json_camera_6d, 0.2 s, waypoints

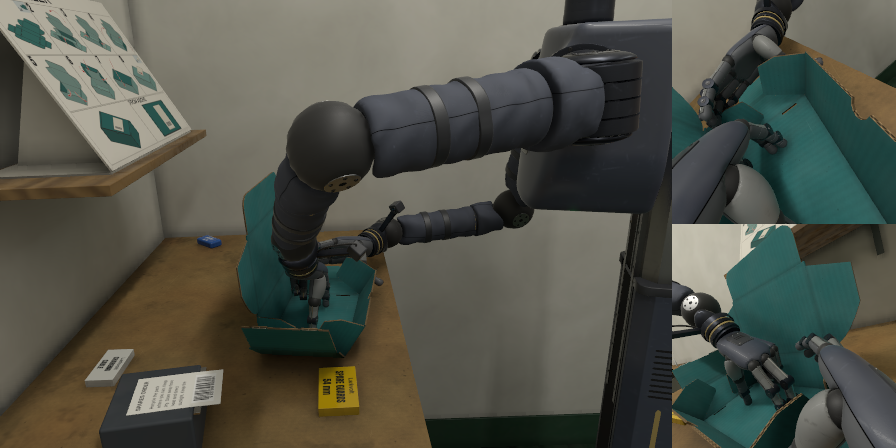R 11 105 1060, -9 65 -75, -94 -31 -16, 96, tips 15 -36 106, 22 130 107, 4 130 108, -13 131 104, -31 125 83. L -35 173 994, 3 94 33, -12 33 -93, 92, tips 14 9 123, 24 -98 125, 7 -98 124, -10 -41 65, -22 -40 58. Base. Camera 487, -4 -95 -31
{"right": {"position": [0.011, 0.105, 1.060], "rotation": [0.335, -0.690, -0.642, -0.938, -0.310, -0.157], "gripper": 0.096, "thumb": [0.015, -0.036, 0.106], "index": [0.022, 0.130, 0.107], "middle": [0.004, 0.130, 0.108], "ring": [-0.013, 0.131, 0.104], "little": [-0.031, 0.125, 0.083]}, "left": {"position": [-0.035, 0.173, 0.994], "rotation": [0.992, 0.014, -0.123, -0.120, 0.335, -0.935], "gripper": 0.092, "thumb": [0.014, 0.009, 0.123], "index": [0.024, -0.098, 0.125], "middle": [0.007, -0.098, 0.124], "ring": [-0.010, -0.041, 0.065], "little": [-0.022, -0.040, 0.058]}, "base": [0.000, 0.000, 0.000]}

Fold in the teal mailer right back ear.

{"right": {"position": [0.007, 0.112, 1.055], "rotation": [0.284, -0.693, -0.663, -0.947, -0.313, -0.078], "gripper": 0.096, "thumb": [0.014, -0.036, 0.106], "index": [0.021, 0.130, 0.106], "middle": [0.004, 0.131, 0.108], "ring": [-0.017, 0.127, 0.107], "little": [-0.031, 0.125, 0.083]}, "left": {"position": [-0.034, 0.188, 0.994], "rotation": [0.992, 0.002, -0.127, -0.120, 0.339, -0.933], "gripper": 0.076, "thumb": [0.015, 0.003, 0.125], "index": [0.024, -0.098, 0.125], "middle": [0.006, -0.097, 0.125], "ring": [-0.010, -0.041, 0.064], "little": [-0.021, -0.040, 0.058]}, "base": [0.000, 0.000, 0.000]}
